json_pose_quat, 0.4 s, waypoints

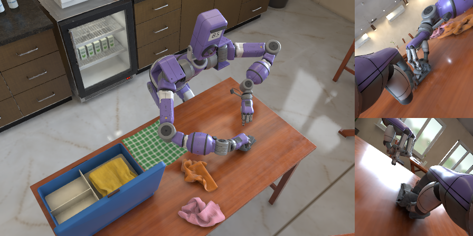R 564 -13 26, 4 48 -88, 7 87 48, 9, tips 16 31 125, 22 55 126, 4 55 126, -13 49 122. L 478 70 59, 34 -26 -90, -72 54 -43, 0, tips 21 -44 80, 17 -48 125, 6 -43 74, -10 -40 66. Base. Camera 1142 -976 1486, -50 41 -77, 61 80 3
{"right": {"position": [0.564, -0.013, 0.026], "rotation": [0.010, 0.041, 0.968, 0.247], "gripper": 0.009, "thumb": [0.016, 0.031, 0.125], "index": [0.022, 0.055, 0.126], "middle": [0.004, 0.055, 0.126], "ring": [-0.013, 0.049, 0.122]}, "left": {"position": [0.478, 0.070, 0.059], "rotation": [0.096, -0.435, 0.873, -0.197], "gripper": 0.000, "thumb": [0.021, -0.044, 0.080], "index": [0.017, -0.048, 0.125], "middle": [0.006, -0.043, 0.074], "ring": [-0.010, -0.040, 0.066]}, "base": [0.000, 0.000, 0.000]}

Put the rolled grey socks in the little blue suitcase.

{"right": {"position": [0.563, -0.013, 0.045], "rotation": [0.006, 0.034, 0.985, 0.168], "gripper": 0.000, "thumb": [0.016, 0.046, 0.121], "index": [0.021, 0.045, 0.122], "middle": [0.005, 0.050, 0.124], "ring": [-0.012, 0.047, 0.121]}, "left": {"index": [0.017, -0.048, 0.124], "middle": [0.006, -0.044, 0.075]}}
